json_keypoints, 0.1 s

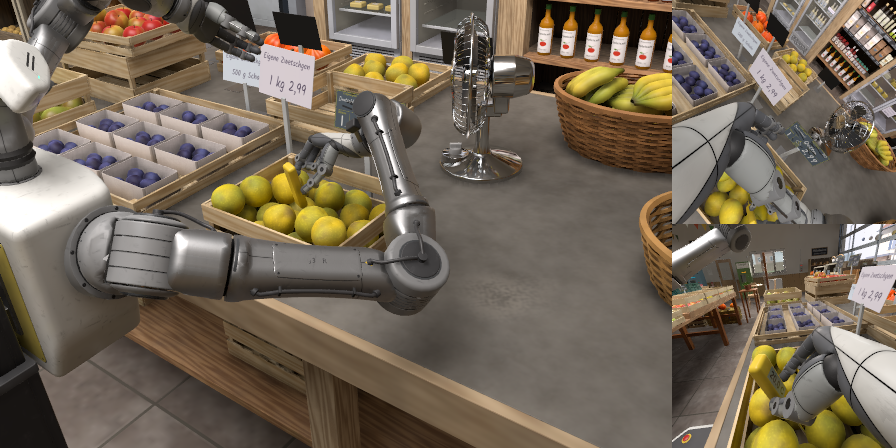R 539 -117 173, -58 34 -74, 36 92 14, 15, tips 15 28 134, 16 70 135, 7 49 68, -11 46 60. L 564 -13 443, 46 -76 -46, -62 -65 43, 104, tips 9 10 133, 25 -112 135, 6 -113 135, -11 -113 131. Camera -335 -930 792, 66 55 -52, 61 -79 -6
{"right": {"points": [608.9, -158.4, 261.8, 532.8, -133.1, 170.9, 545.4, -101.1, 175.9], "thumb": [14.9, 28.3, 133.9], "index": [16.3, 70.0, 135.4], "middle": [7.1, 48.6, 67.6], "ring": [-10.8, 46.2, 60.4]}, "left": {"points": [508.7, 77.3, 498.3, 525.8, -53.5, 469.7, 603.1, 26.9, 416.1], "thumb": [8.8, 9.9, 133.1], "index": [24.9, -112.5, 134.8], "middle": [6.5, -112.5, 135.3], "ring": [-11.4, -113.2, 131.3]}}

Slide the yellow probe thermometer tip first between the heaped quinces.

{"right": {"points": [586.7, -162.7, 261.3, 523.0, -126.8, 165.6, 530.4, -108.3, 169.9], "thumb": [15.9, 38.3, 131.9], "index": [18.3, 60.0, 132.4], "middle": [7.1, 48.4, 68.2], "ring": [-10.8, 45.7, 60.5]}, "left": {"points": [508.5, 77.3, 498.2, 525.8, -53.5, 469.6, 603.1, 26.8, 416.1]}}
